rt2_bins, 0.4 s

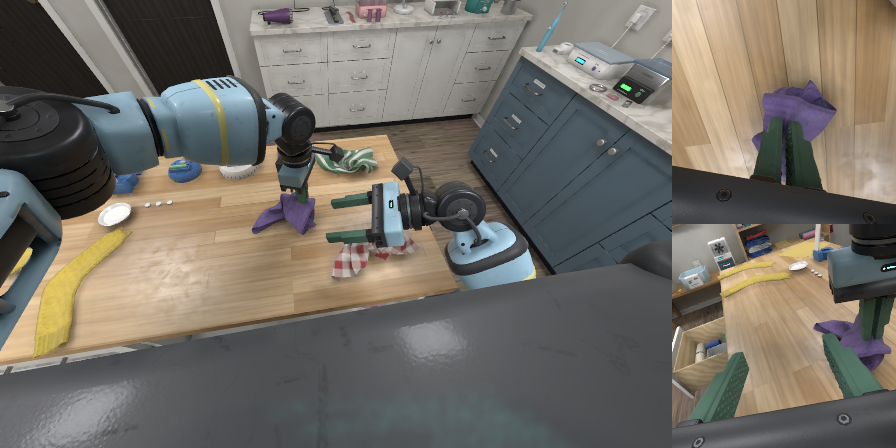R 401 -57 1018, 25 92 -31, 96 -27 -1, 70. L 546 1 934, 0 0 -100, -92 38 0, 6. Base. Head -10 55. Camera 140 -12 1381, 57 -10 -82, -17 -99 0

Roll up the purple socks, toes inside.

0 128 128 128 128 128 128 93 127 130 138 128 128 128 239 128 128 128 128 128
